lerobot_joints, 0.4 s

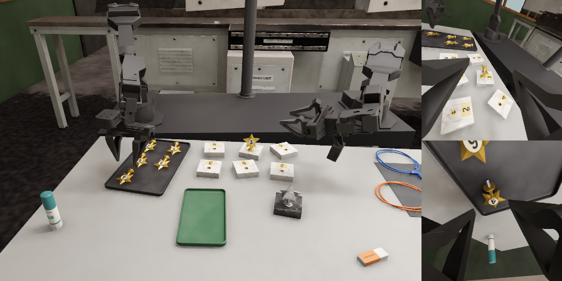R joints 13 8 111 -15 45 41, 479 -414 63, 32 -12 -94, 33 94 -1, 51. L joints 29 48 53 75 95 80, 431 42 160, -58 -78 -24, -81 59 4, 66. Camera 1206 -180 526, -87 0 -49, 1 100 0
{"right_j1.pos": 12.8, "right_j2.pos": 7.8, "right_j3.pos": 111.1, "right_j4.pos": -15.2, "right_j5.pos": 45.1, "right_j6.pos": 41.1, "right_grip.pos": 77, "left_j1.pos": 28.8, "left_j2.pos": 48.3, "left_j3.pos": 52.6, "left_j4.pos": 74.9, "left_j5.pos": 94.8, "left_j6.pos": 80.0, "left_grip.pos": 100}

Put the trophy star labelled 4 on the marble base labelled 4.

{"right_j1.pos": 12.7, "right_j2.pos": 9.4, "right_j3.pos": 112.1, "right_j4.pos": -15.6, "right_j5.pos": 42.2, "right_j6.pos": 42.7, "right_grip.pos": 77, "left_j1.pos": 28.8, "left_j2.pos": 48.3, "left_j3.pos": 52.5, "left_j4.pos": 74.9, "left_j5.pos": 94.8, "left_j6.pos": 80.0, "left_grip.pos": 100}
